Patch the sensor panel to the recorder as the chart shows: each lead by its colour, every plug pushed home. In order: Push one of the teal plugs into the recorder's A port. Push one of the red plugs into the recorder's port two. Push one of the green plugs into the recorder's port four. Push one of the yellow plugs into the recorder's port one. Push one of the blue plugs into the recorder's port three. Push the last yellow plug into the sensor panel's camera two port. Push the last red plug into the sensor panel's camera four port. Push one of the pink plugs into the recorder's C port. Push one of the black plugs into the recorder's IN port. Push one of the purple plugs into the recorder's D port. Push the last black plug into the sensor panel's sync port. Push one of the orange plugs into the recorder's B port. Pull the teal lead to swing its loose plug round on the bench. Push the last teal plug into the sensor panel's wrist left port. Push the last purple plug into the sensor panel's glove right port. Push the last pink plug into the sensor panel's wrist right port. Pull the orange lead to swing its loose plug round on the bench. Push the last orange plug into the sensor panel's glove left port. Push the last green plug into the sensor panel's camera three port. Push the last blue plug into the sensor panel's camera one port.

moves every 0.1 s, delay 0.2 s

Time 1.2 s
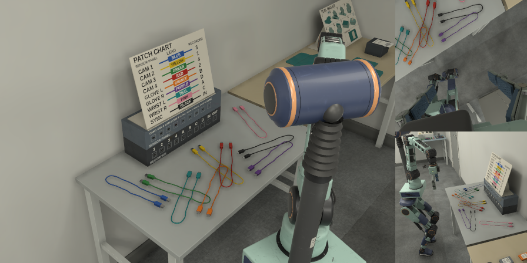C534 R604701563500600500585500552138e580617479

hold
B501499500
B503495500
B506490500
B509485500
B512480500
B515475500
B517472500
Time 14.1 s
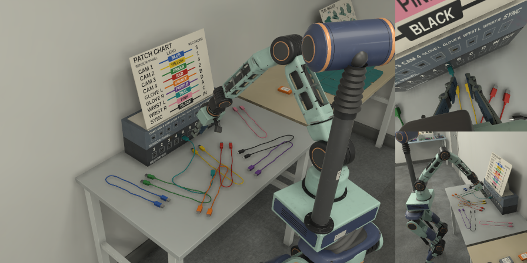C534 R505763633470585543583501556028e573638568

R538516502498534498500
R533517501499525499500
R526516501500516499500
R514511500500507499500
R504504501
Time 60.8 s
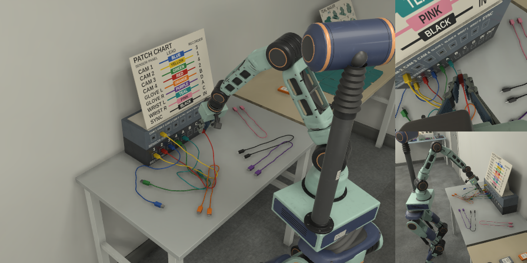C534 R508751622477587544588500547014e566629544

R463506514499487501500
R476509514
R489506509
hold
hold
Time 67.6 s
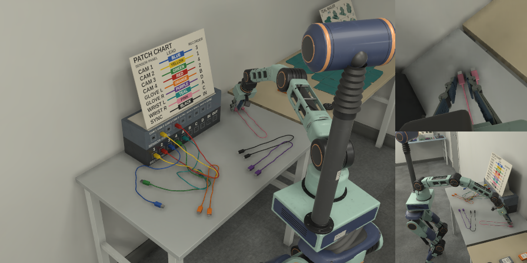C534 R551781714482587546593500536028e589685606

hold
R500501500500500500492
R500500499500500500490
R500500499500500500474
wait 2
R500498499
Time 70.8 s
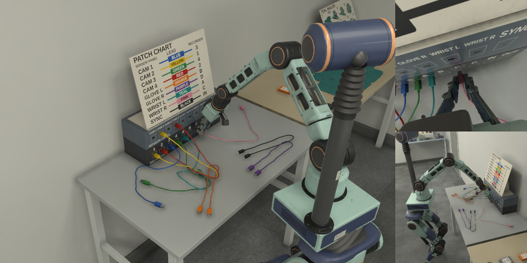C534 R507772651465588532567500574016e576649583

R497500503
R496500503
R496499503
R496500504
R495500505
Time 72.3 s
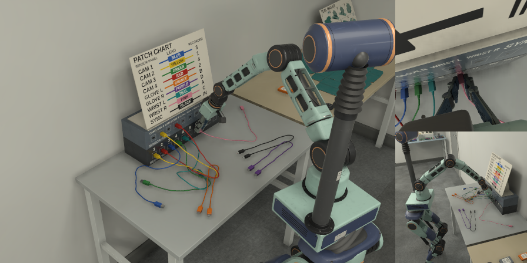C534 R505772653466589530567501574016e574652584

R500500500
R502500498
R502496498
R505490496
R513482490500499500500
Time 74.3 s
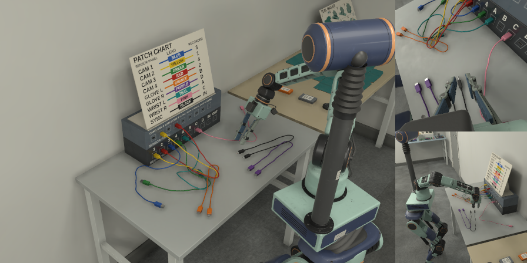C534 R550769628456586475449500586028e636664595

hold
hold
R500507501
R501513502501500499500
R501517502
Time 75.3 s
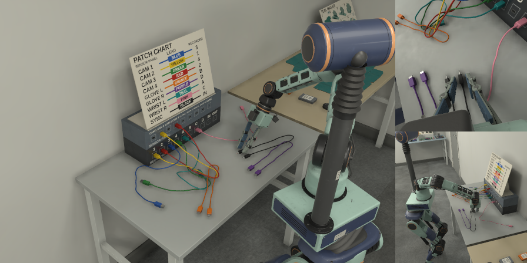C534 R552780628458587474447500585028e636670598

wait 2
R500501500500500500490
R499500501500500500490
R499500501500500500490
R500500500500500500477
hold
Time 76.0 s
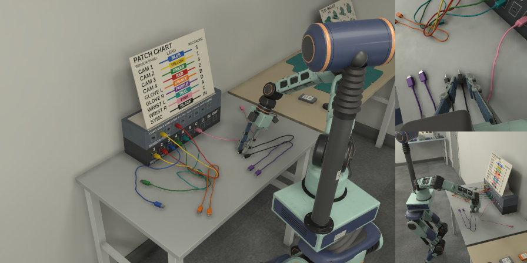C534 R552781628458587474447500585023e636671598

R500500500
hold
R500498500
R502488501
R502477504500502500500
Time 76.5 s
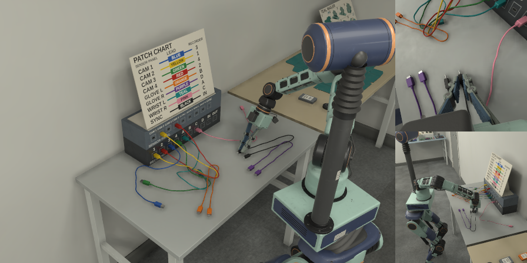C534 R552781628458587474447500585011e636671598

R497468511500512500500
R490465518499522500500
R484470524499527501500
R480478527500530501500
R478486528500531501500
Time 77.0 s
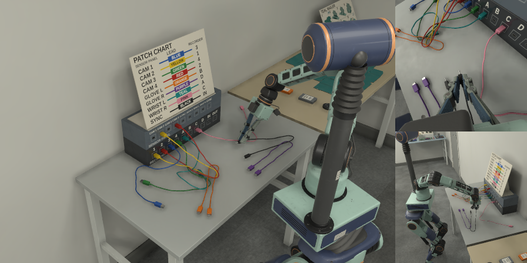C534 R551770631455587479458500591011e636662593

R478490528500531501500
R479494528501531501500
R478497528501531501500
R477503528501531501500
R475510530501531501500
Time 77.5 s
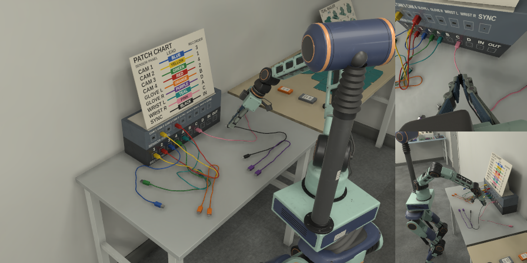C534 R539761648450586509519501598011e625650589

R475519528502527500500
R477526524502522500500
R481523518502513500500
R486516513
R493508507
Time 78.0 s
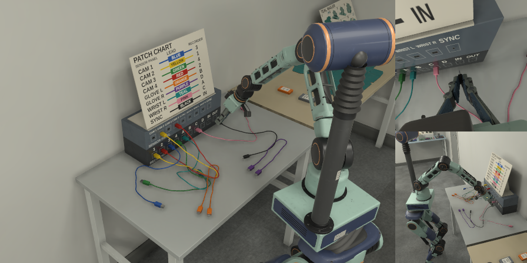C534 R527768662459585533565501576011e597649589

hold
hold
hold
hold
R499501501499500500500
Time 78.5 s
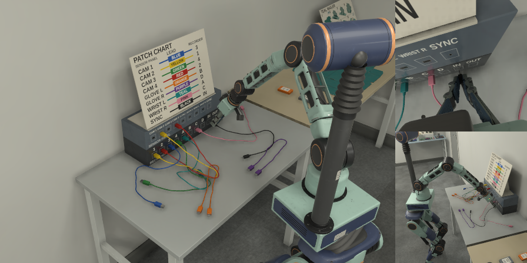C534 R523772666461585536568500574011e590653591

hold
R498501502
R496500503
R495500504
R496500504
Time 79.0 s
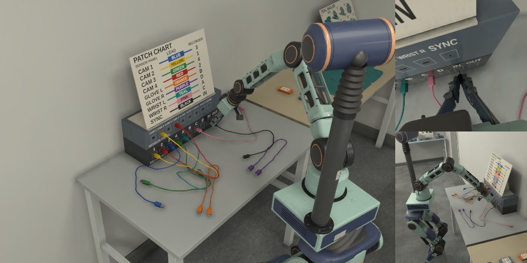C534 R522772667461585535567501574011e590653591

R495500505
R495500504
R494501505
R494501505
R493501505
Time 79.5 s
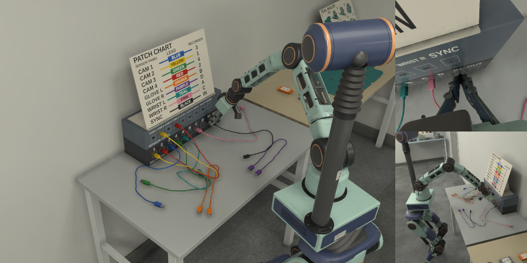C534 R521772668461585535567501574011e589655592

R492501506
R491501507
R491501507
hold
hold
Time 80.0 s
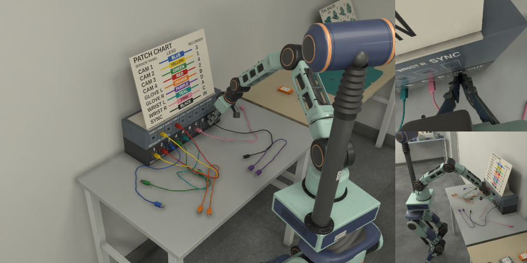C534 R519772669462586534568501574011e587656592

R496501503502500501517
R499501500
R502503497
R502501498
R503495498
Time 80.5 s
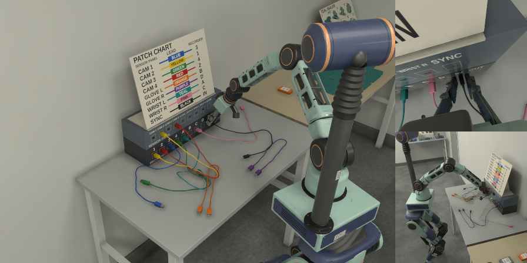C534 R519772669461585535567500574028e587656592

R506489495
R512482486500498500500
R518477476500495500500
R525482463499485500500
R528491453498474499500
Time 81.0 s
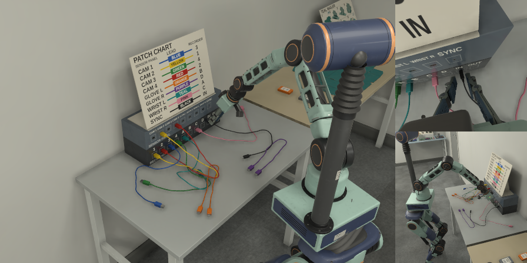C534 R523767665461585535566500575028e591651589

R529497451499467499500
R524499454499465500500
R522501456498464500500
R522501459498464500500
R522502460499464500500
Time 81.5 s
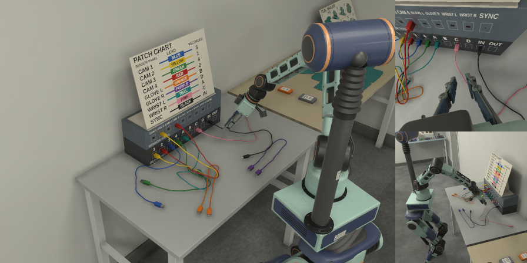C534 R536763641450586511521500598028e620647587

R522503460499465500500
R523505458499465500500
R524507456499465500500
R525512454499466499500
R525515455499469499500
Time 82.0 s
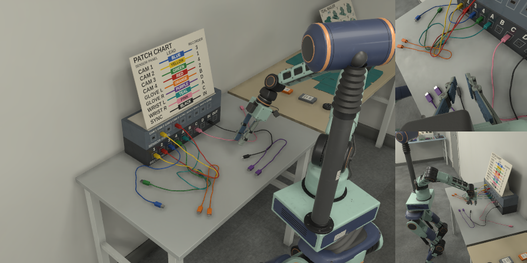C534 R548764619454586479458500591028e638655589

R521514463500478499500
R516512472500488500500
R508507485499495500500
R503502495
R500500500
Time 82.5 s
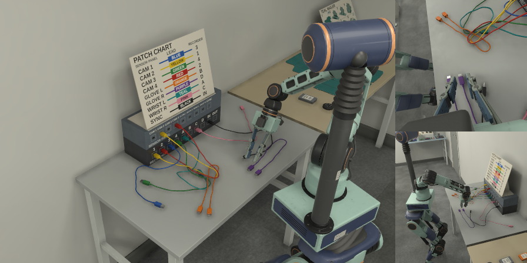C534 R559771599466586463425500567028e644659589

hold
R500501500
R500507501500498499500
R500513502501497499500
R500517502
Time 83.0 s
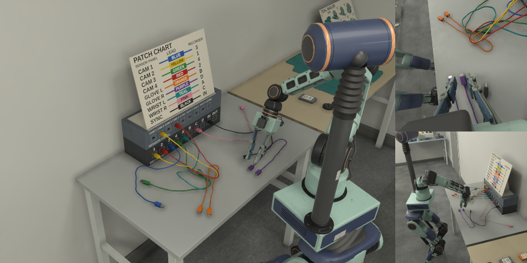C534 R559771599467586462425500566028e644660589

R500517501
R500514500
R500511500
R500507500
R500503500
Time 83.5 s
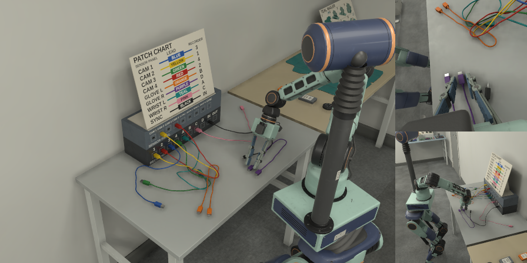C534 R559779599468587462423501564028e642664593

R500502500500500500500
hold
hold
R500501500500500500492
R500500500500500500490
R500500500500500499475
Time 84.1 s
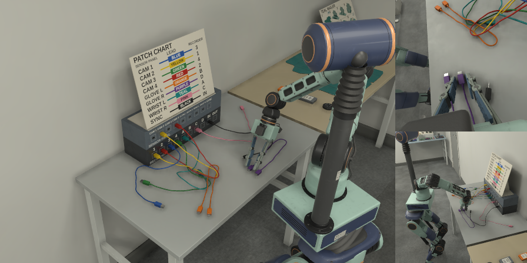C534 R559780599468587462423500564028e642665593

hold
R500500500500500500500
R500498500
R501488502
R500475506500503500500
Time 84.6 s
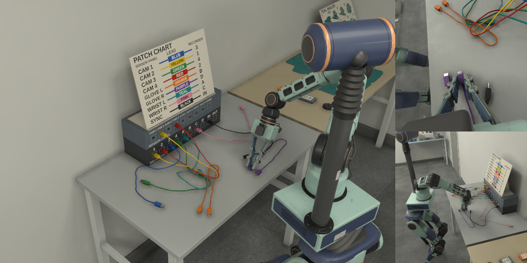C534 R559781599469587462423501564016e642665593

R493466517500512500500
R483464528499521500500
R475472535499528501500
R470481538500532501500
R470488539500534501500
